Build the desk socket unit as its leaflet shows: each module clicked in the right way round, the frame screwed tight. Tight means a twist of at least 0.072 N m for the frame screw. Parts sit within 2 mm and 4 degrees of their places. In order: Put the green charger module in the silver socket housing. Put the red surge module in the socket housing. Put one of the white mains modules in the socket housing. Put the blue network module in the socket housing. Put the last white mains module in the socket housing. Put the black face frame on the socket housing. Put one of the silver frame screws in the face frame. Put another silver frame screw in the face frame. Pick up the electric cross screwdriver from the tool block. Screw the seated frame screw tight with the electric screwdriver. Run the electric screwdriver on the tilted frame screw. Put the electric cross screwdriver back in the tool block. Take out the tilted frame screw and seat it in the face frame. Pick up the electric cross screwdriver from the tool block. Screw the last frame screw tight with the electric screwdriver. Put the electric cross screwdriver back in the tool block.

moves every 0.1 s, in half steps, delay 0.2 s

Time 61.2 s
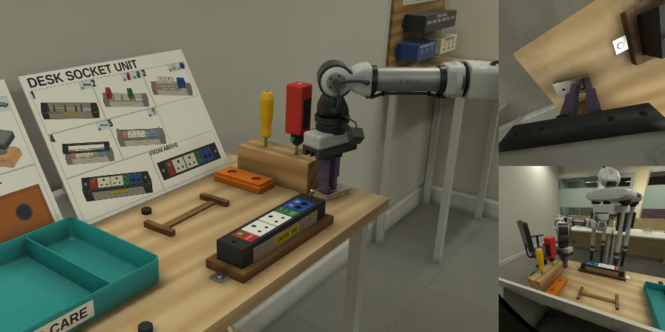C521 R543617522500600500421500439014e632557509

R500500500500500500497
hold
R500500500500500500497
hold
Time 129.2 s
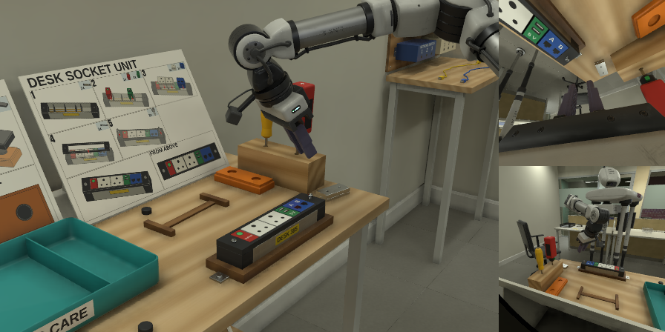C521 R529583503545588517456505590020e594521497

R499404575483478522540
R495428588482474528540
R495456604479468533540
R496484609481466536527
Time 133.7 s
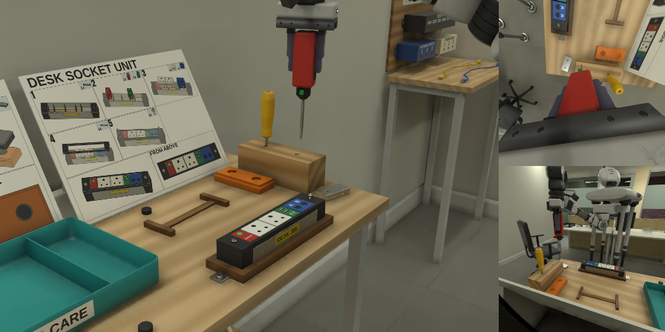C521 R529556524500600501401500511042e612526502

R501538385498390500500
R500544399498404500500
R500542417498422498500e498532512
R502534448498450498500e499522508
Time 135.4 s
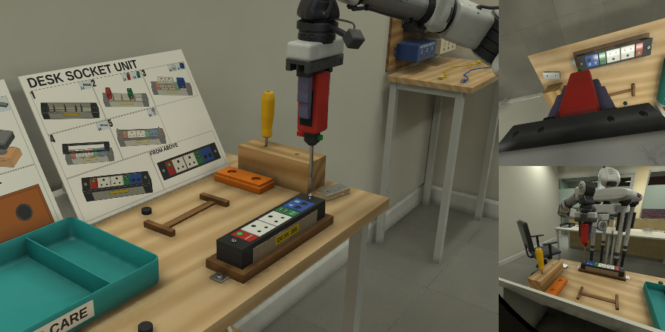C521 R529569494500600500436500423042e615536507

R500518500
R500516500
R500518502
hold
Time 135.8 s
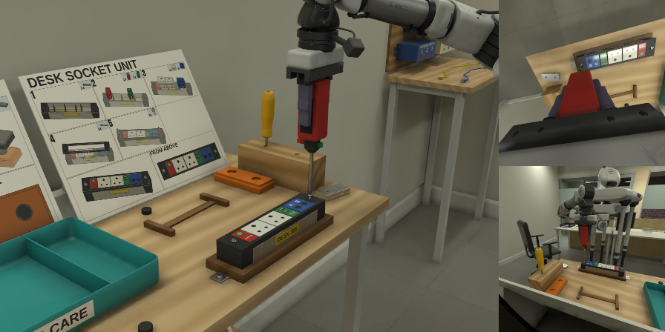C521 R530572494500600500436500423042e615538507

Re504498499
R500518502e507490497
Re509486495
Re509486495
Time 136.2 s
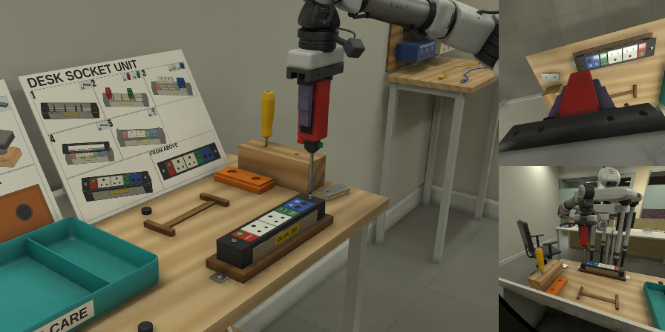C521 R530572494500600500436500423042e616537507

R500520502
hold
hold
hold
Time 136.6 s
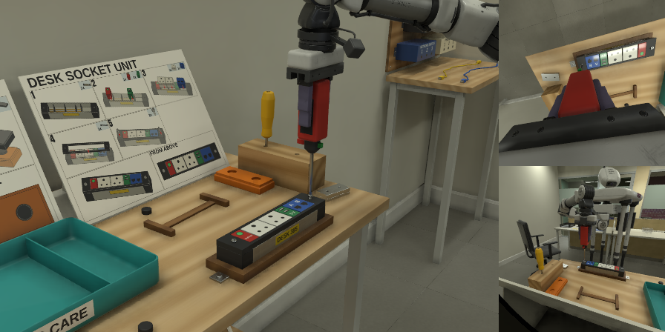C521 R530572494499600500436500423042e617534506

hold
hold
hold
R500518502
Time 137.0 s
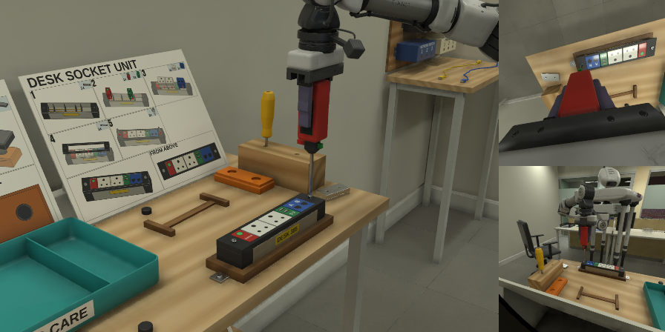C521 R530572494500600500436500423042e617534506

hold
R500518502
hold
R500518502
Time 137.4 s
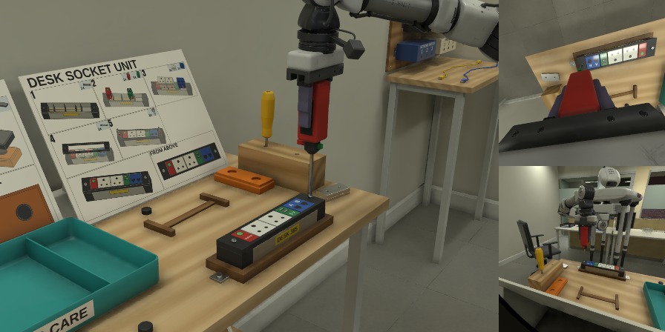C521 R530572494500600500436500423042e617534506

hold
hold
hold
hold
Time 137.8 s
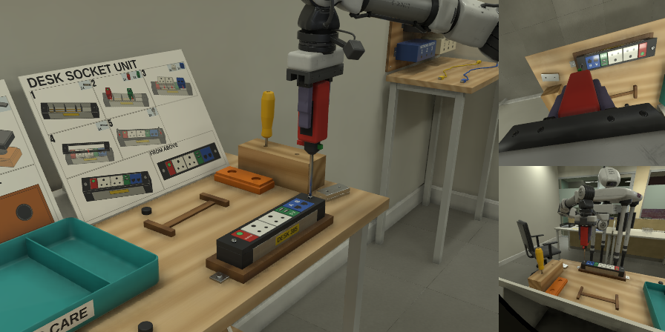C521 R530573494500600500436500423042e617534506

hold
hold
R500516502
hold
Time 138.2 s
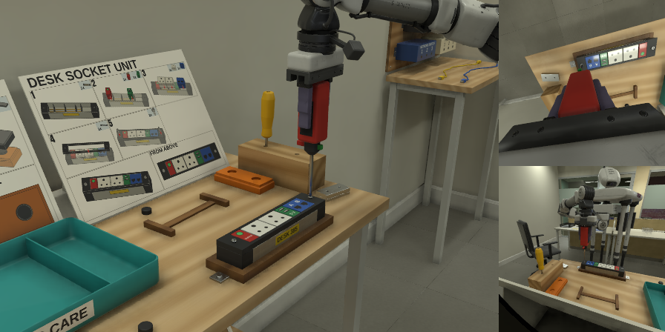C521 R530573494500600500436500423042e616534506

hold
hold
hold
hold
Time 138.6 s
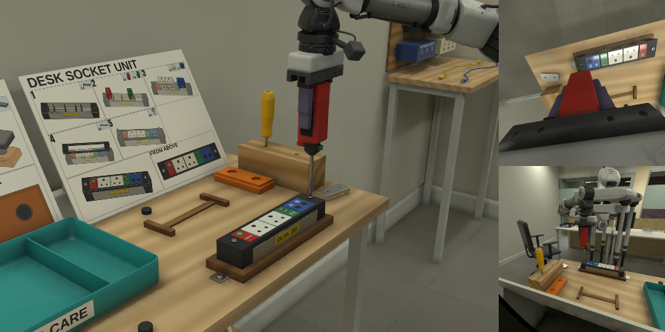C521 R530573494499600500438500422042e617535506

hold
R500508502
R500504502500504498500
R500502502500498498500
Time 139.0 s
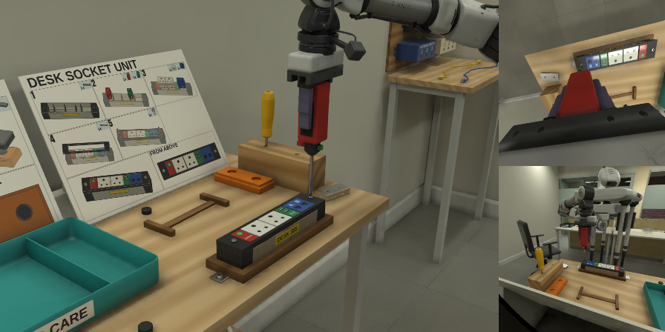C521 R530573494500600500438500422042e617535506

R500502502500492500500
R500500500500486500500
R500500500502484500500
R500500500502488498500
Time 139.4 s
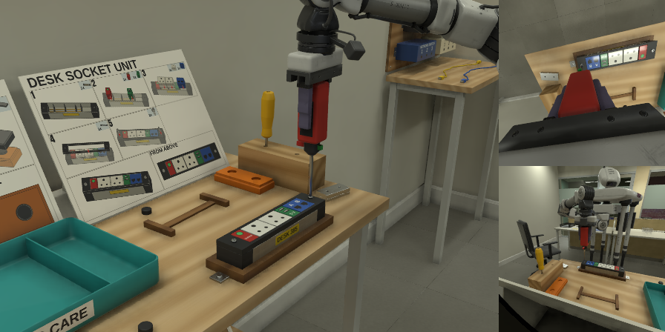C521 R530573494500600499441499419042e616535506

R500496500
R500480502500500500500
R501462506500506500500
R501448522502524500500
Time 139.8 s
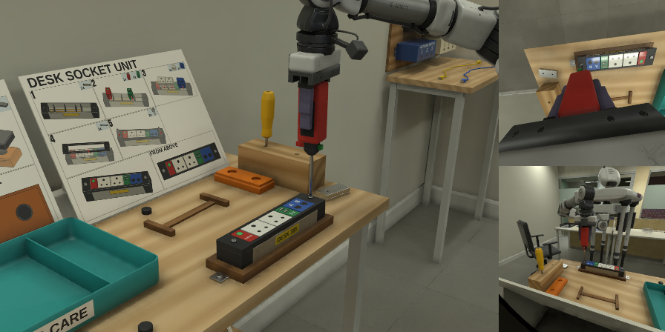C521 R530573494500600500446500416042e616535506

R498448544502548500500
R497462574500576500500
R496482594500596500500e500468486
R497494607502608500500
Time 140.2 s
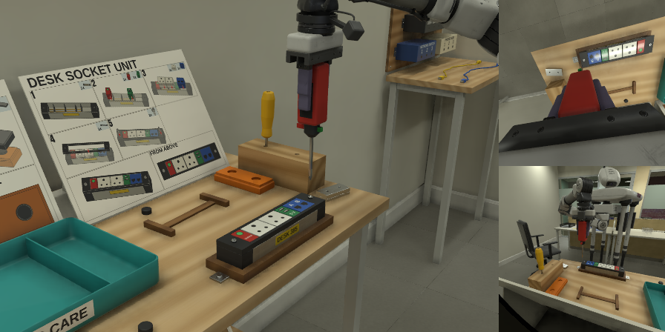C521 R529563500500600500428500430042e615529504

R496498609504612501500
R496498611504614503500
R496500609504612503500
R496504594504598501500
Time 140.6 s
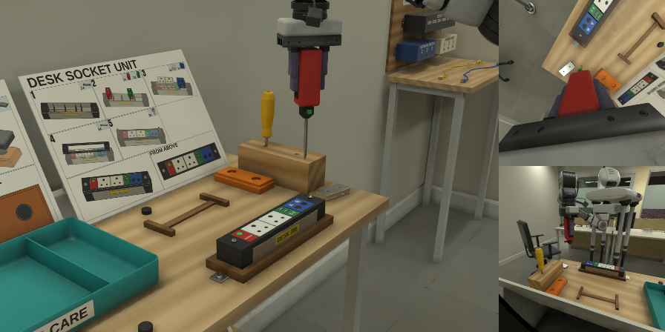C521 R529562522501600500400501499042e613525502

R497510574502578500500
R497512546502548500500
R499512522502522500500
R499506506502506500500
